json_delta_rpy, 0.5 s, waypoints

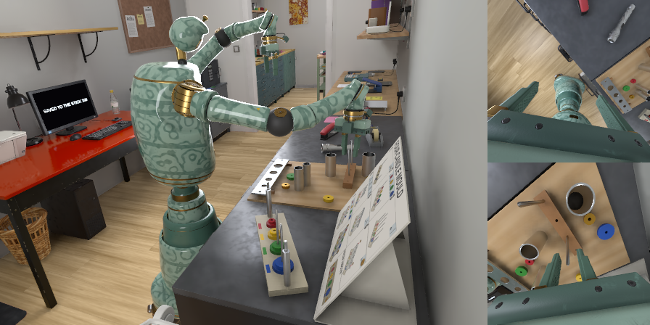R 591 -386 123, -9 -6 -99, 58 -81 0, 31. L 474 111 368, 0 0 -100, 0 -100 0, 110. Base. Camera -3 -1360 569, 19 90 -38, 97 -24 -8

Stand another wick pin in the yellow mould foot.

{"right": {"position": {"x": -1.5, "y": -0.9, "z": -23.2}, "rotation": {"roll": -0.2, "pitch": -0.1, "yaw": -0.5}}, "left": {"position": {"x": 0.0, "y": -0.2, "z": 0.2}, "rotation": {"roll": 0.0, "pitch": -0.1, "yaw": 0.0}}, "base": {"forward": 0.3, "left": 0.0, "turn_left": 0.0}}
